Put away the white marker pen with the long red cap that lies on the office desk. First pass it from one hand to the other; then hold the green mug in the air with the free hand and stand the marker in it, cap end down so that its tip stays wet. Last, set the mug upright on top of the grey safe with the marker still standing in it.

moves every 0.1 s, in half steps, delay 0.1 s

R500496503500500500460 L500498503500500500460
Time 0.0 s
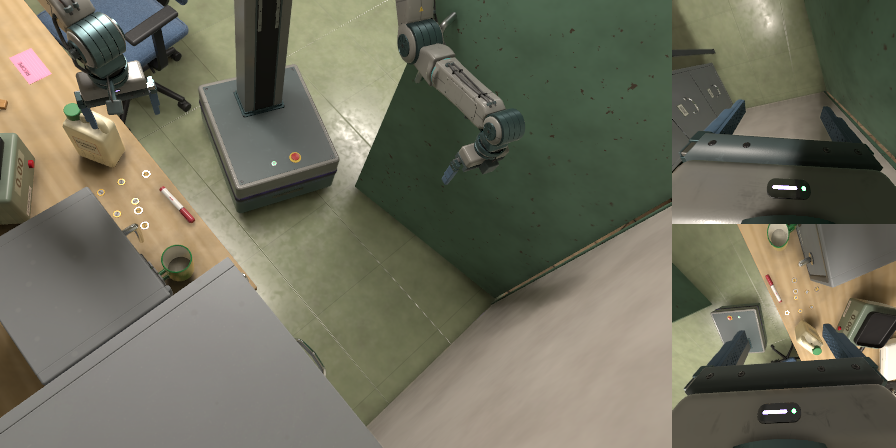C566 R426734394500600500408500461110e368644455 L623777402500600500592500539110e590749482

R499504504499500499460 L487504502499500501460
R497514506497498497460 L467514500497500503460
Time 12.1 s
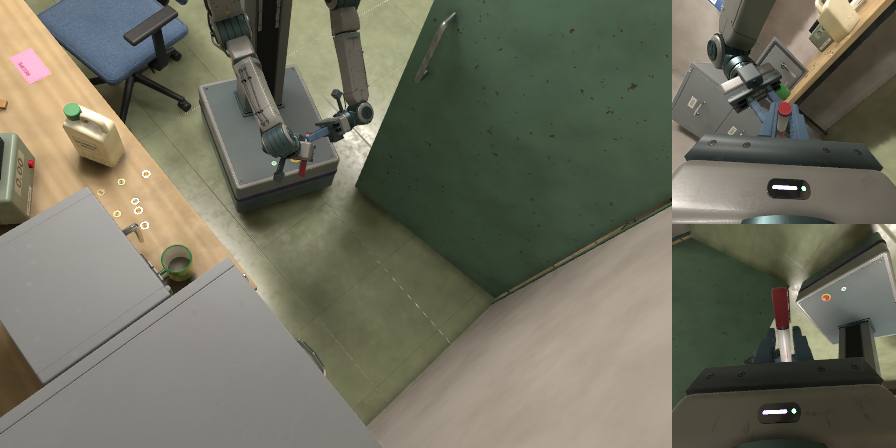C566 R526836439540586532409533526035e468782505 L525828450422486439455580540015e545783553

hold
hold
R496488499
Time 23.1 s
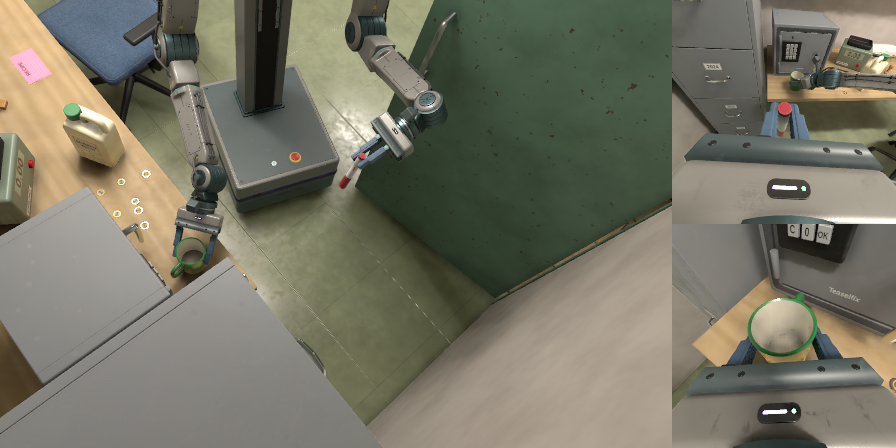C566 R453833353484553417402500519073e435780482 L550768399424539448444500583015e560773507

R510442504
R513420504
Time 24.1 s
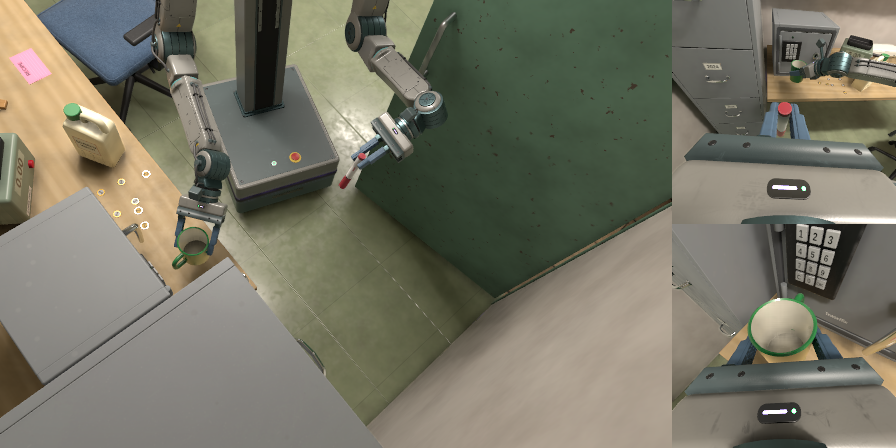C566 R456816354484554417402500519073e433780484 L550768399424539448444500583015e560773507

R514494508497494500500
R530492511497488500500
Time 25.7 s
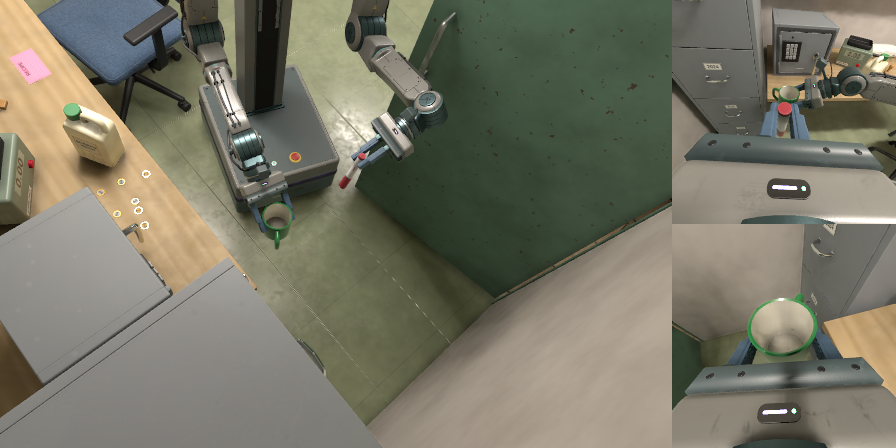C566 R511814375545553428415500447073e450783498 L550768399424539448444500583015e560773507

R629498564500448500500
R625494565499450499500
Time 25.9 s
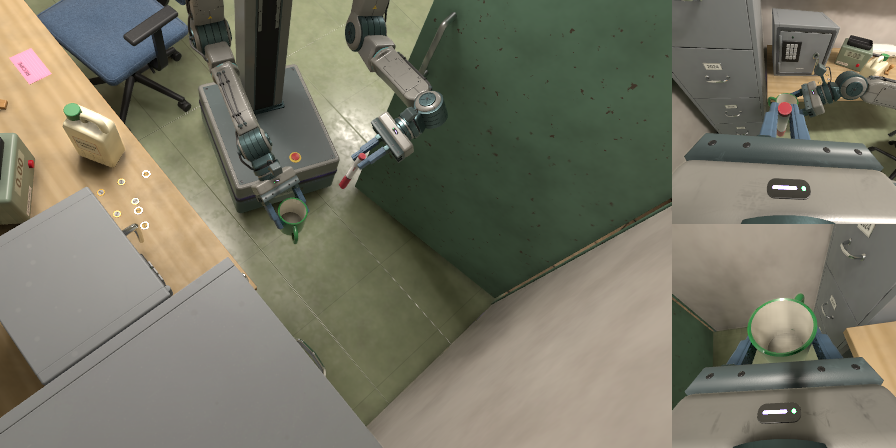C566 R521814379554553434423500437073e454783499 L550768399424539448444500583015e560773507

R616490563499452499500
R606486559499456499500
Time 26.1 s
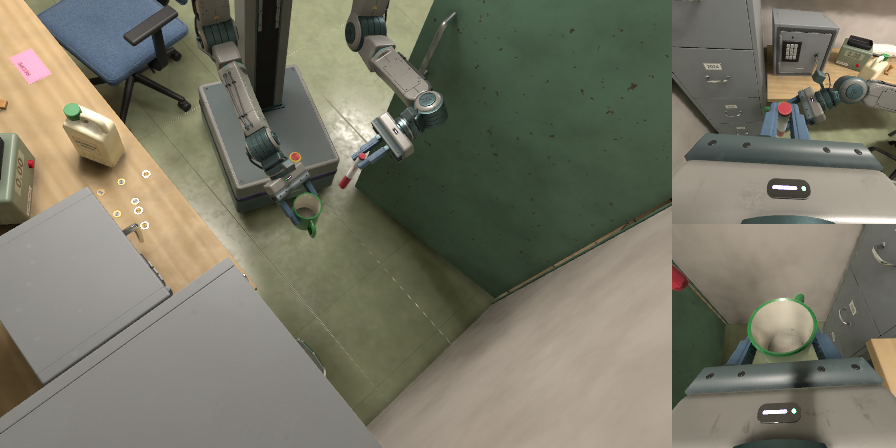C566 R530814384562553442432500427073e459783499 L550768399424539448444500583015e560773507

R593484553500460500500
R580482546501466499500 L500500503
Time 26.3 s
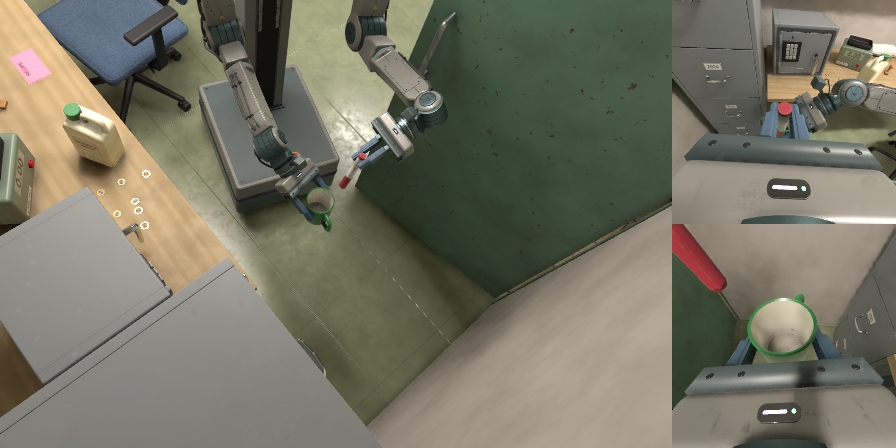C566 R538813389568553449441500420073e463783500 L551768399424539448444500583015e560773507

R564482537500472500500 L500510503
R549482529500478500500 L499524504
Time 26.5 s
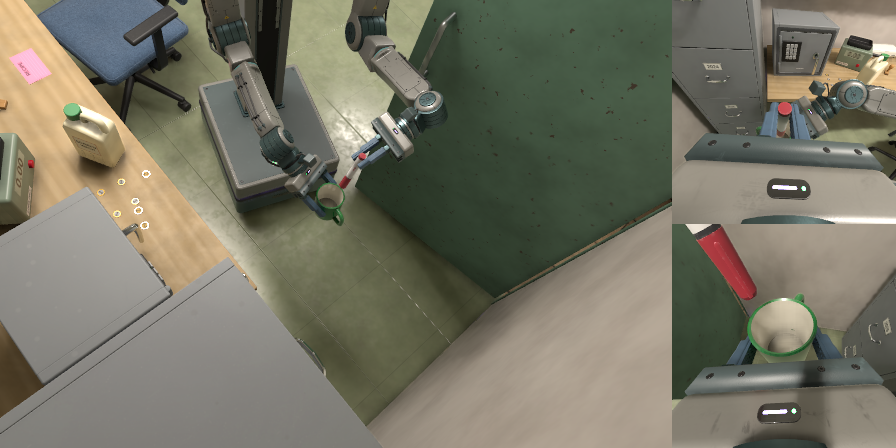C566 R544812392573553456448500415073e467782499 L551768399424539448444500583015e560773507

R531486520500484500500 L497542503
L497556503
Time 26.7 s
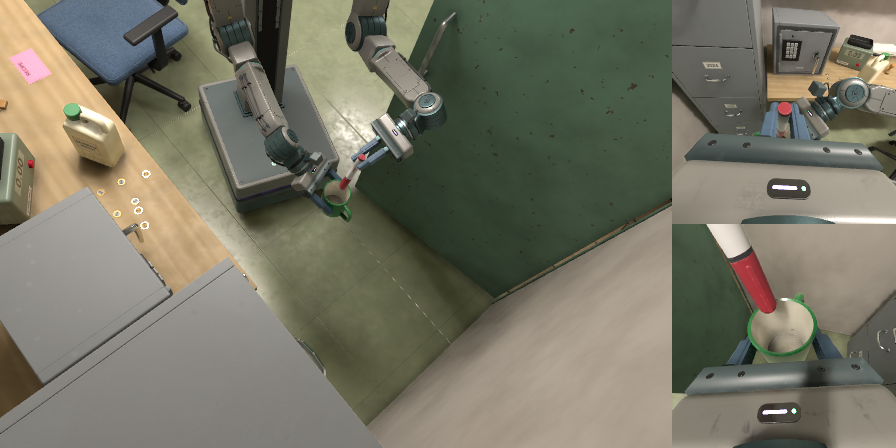C566 R548811394575553460453500412073e469781499 L551770399424539448444500583015e560773508

L496570502
L496576502
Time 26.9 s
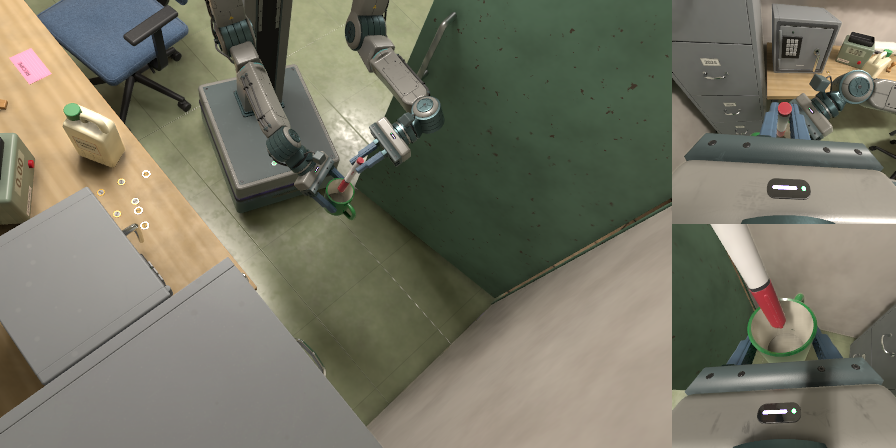C566 R549811395576553462455500411073e471781499 L550775399424539448444500583015e559774509

L494576500
L496572502
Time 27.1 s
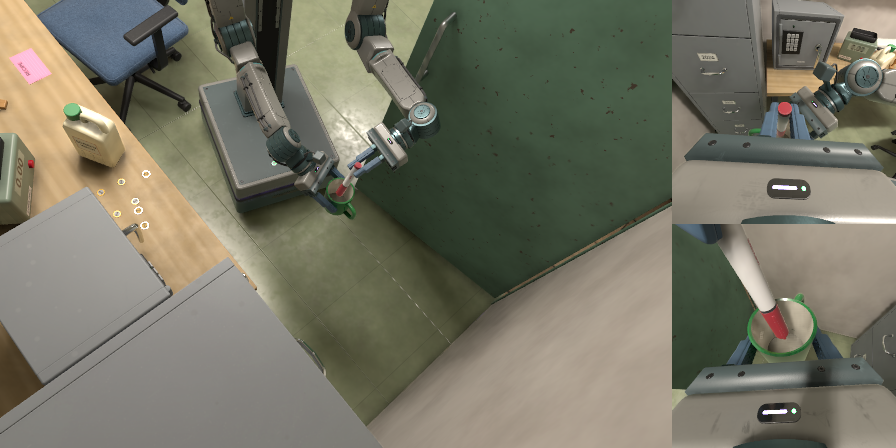C566 R549811395576553462456500410073e471781499 L550781399424539448444500583015e559774510

L496562502
L497552500
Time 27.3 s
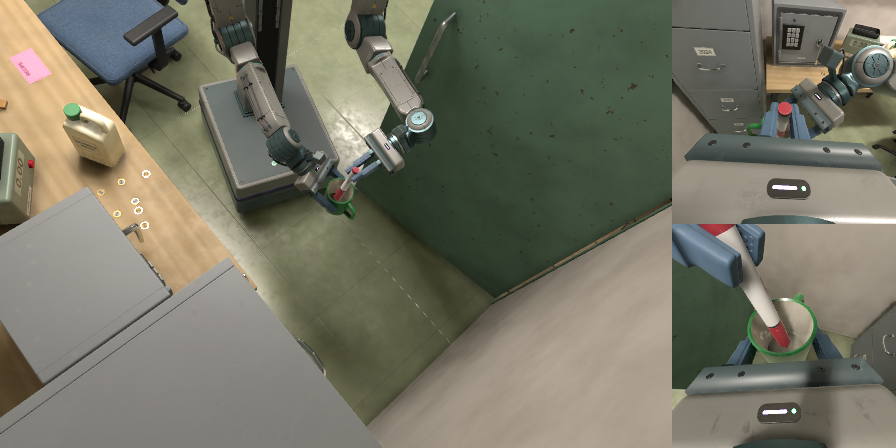C566 R549811395576553462456500410073e471781499 L550786399424539448444500583015e559775511

L497540500
L497530500
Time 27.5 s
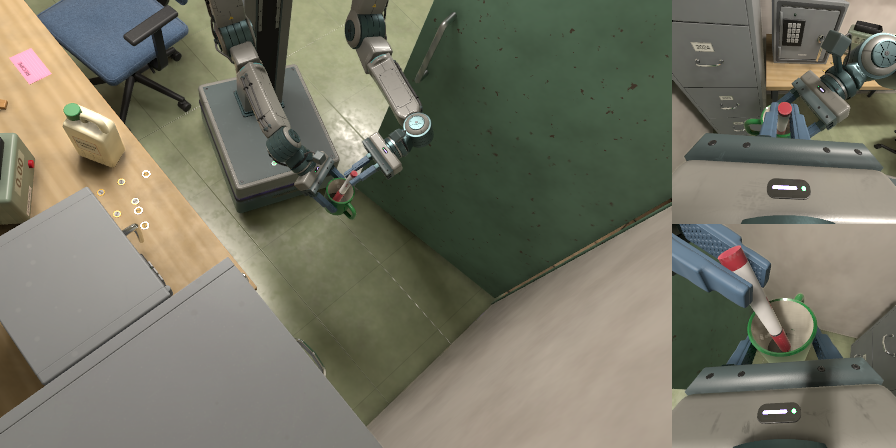C566 R549811395576553462456500410073e471781499 L550791398424539448444500583015e560775512

L499518501
hold
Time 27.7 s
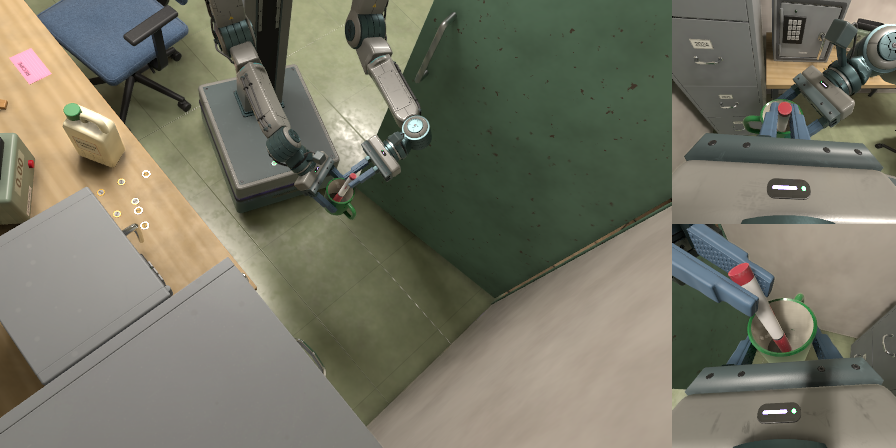C566 R549811395576553462456500410073e471781498 L549793398424538448444500583015e560775512

hold
hold
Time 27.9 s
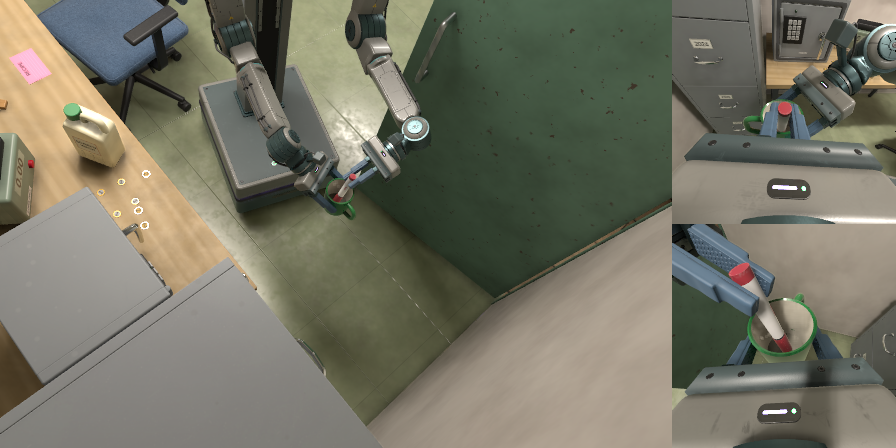C566 R549811395576553462456500410073e471781499 L550793398423538448444500583015e560775512

L499504504501500499528
hold
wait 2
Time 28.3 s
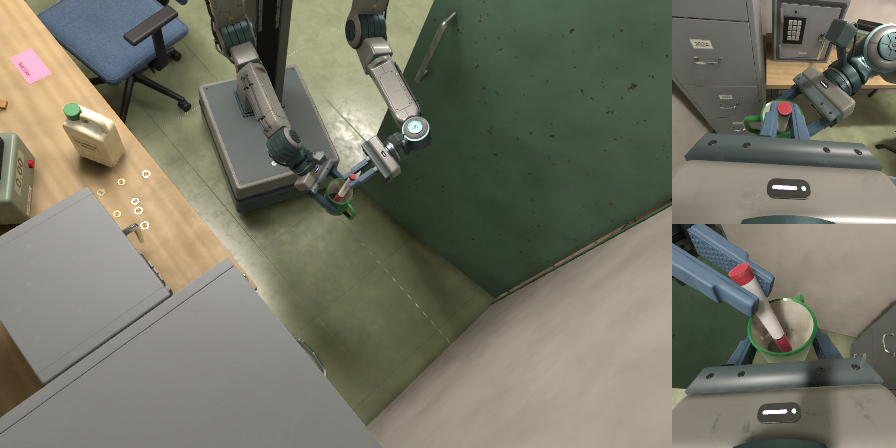C566 R549811395576554462456500410073e471781498 L550793398423538448444500583015e560775512

hold
hold
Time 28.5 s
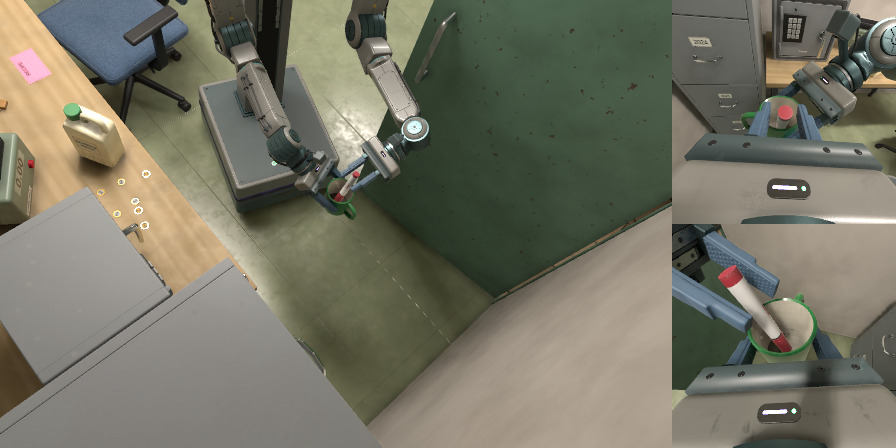C566 R550810395576553462456500410073e471781498 L550794398424539448444500583044e560775512

L500492503
L515476511
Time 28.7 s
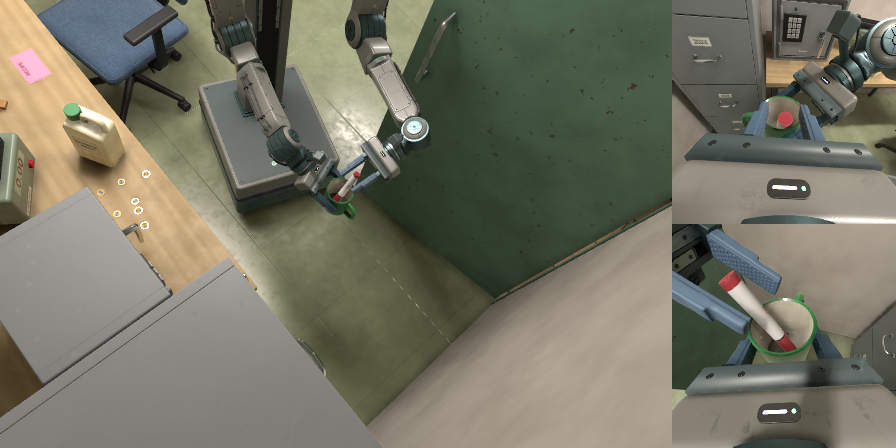C566 R549810395576553462456500410073e471781498 L550794398424539448444500583043e560775512

L529460521499500501500
L545444531
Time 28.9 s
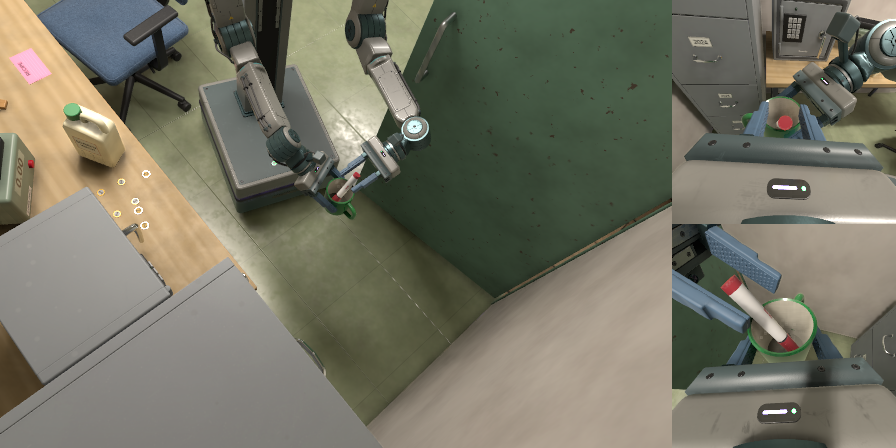C566 R549811395576553462456500410073e471781498 L550794399424539448444500583043e560775512

R499496501 L553438537
R488490495499502499500 L551440536
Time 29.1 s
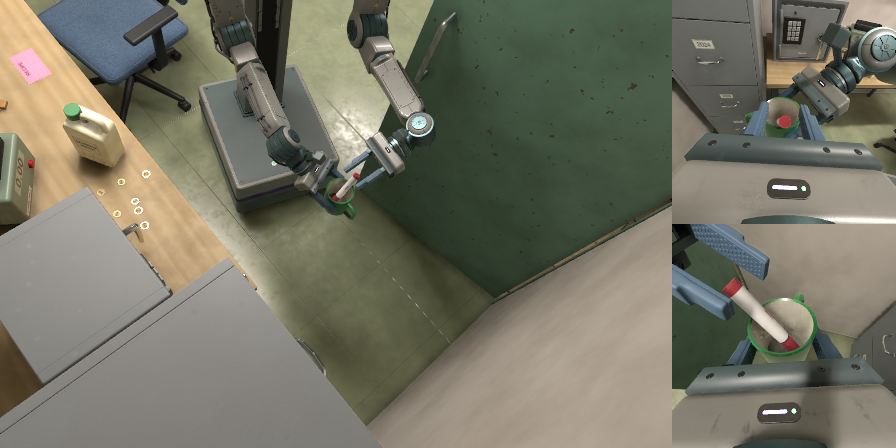C566 R549811395576553462456500410073e471781498 L553790400424538448444500583043e562776513

R475482485 L544448532
R458470475499504499500 L528464523
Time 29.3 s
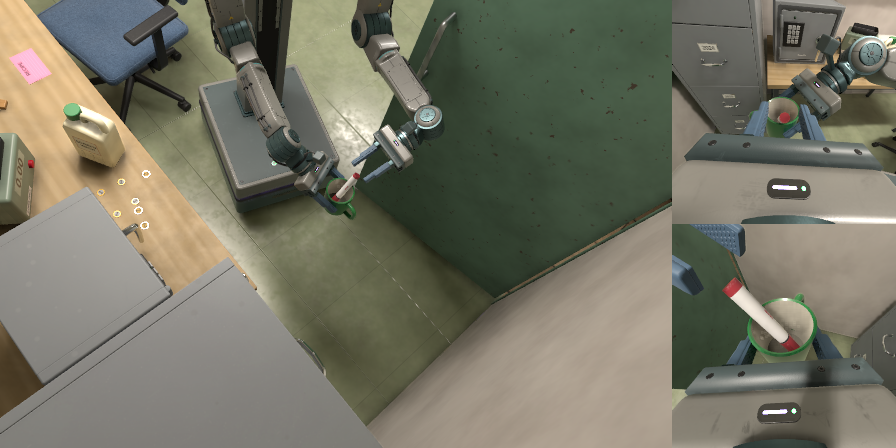C566 R549811395576553462455500410073e470781498 L557785403423538448444500583043e565776515

R442462466500506500500
R423452454500508500500
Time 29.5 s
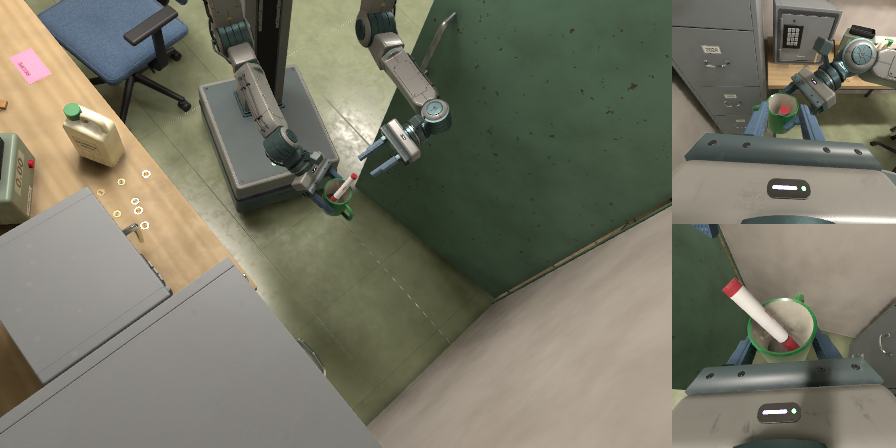C566 R547809393576553461455500411073e468782497 L560782405423538448444500583043e568777516

R410444444500510500500
R398436436499512499500 L499496501
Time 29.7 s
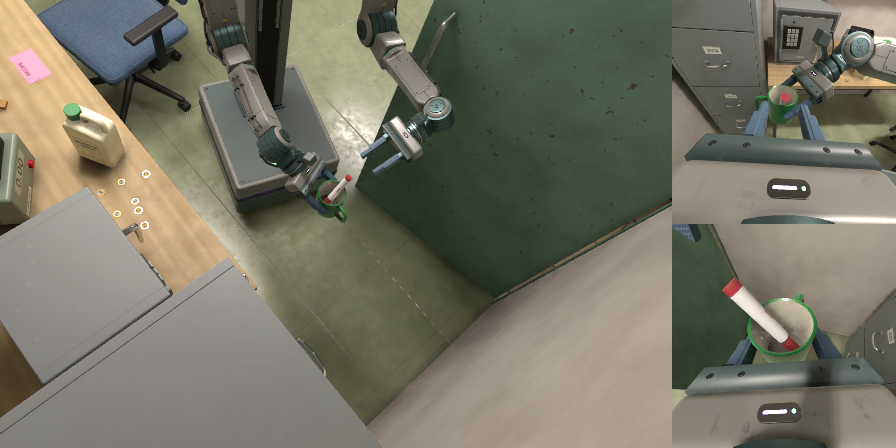C566 R542806390575553460453500412073e464782495 L561781406423538448444500583043e569777517

R389430431499514499500
R387426428499516499500
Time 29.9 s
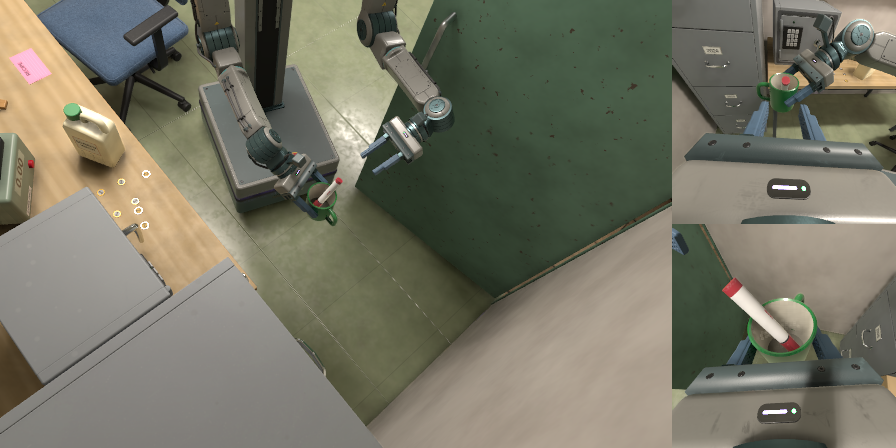C566 R534802385574553458451500413073e458782491 L561781406423538448444500583043e569777517

R385426427500516500500
R386426426500516500500
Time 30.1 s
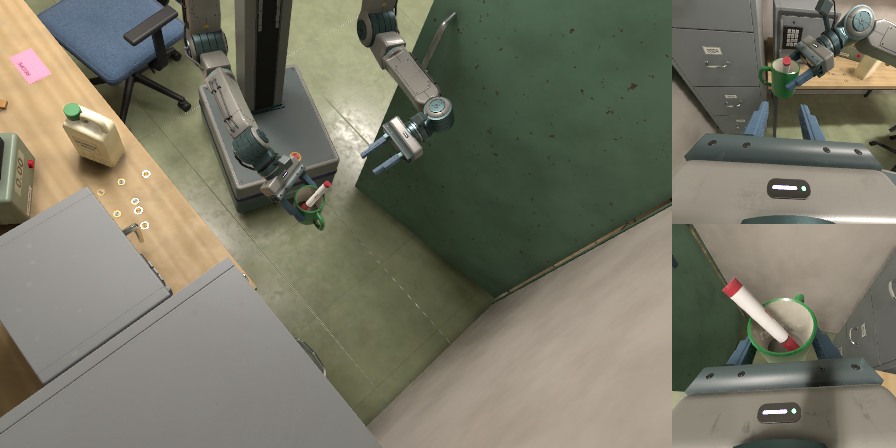C566 R526797379572552455447500415073e451782487 L561781406423538448444500583043e569777517

R386424426500516500500
R388422424499518499500
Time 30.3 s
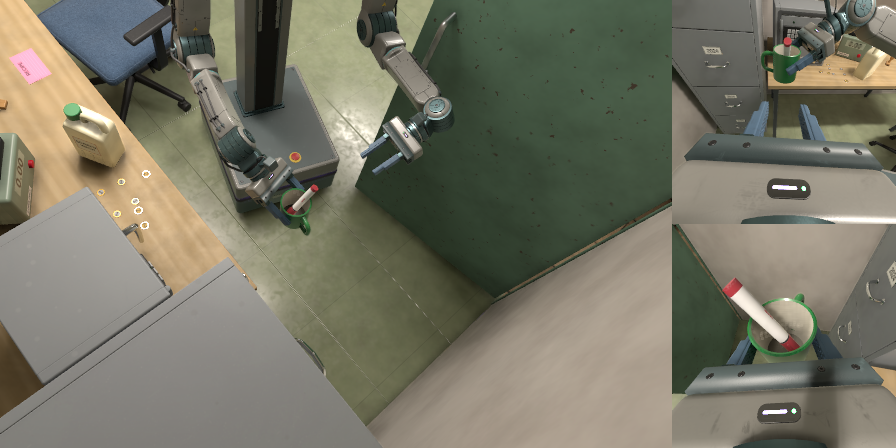C566 R517792374570553452444500417073e443781482 L561781406423538448444500583043e569777517

R386420426499518499500
R386420426499518499500
